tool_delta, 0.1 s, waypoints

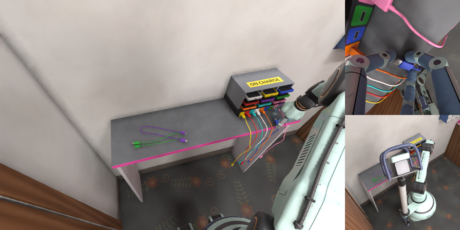R 562 655 518, -9 97 23, 32 25 -91, 30, tips 0 -21 147, 12 7 146, -17 31 149. Base. Head -15 50. Camera 1524, 0 76 64, 100 0 0

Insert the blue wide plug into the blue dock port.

R502492506502501501485t500500500i500499500m507474496 B500500500 E498500
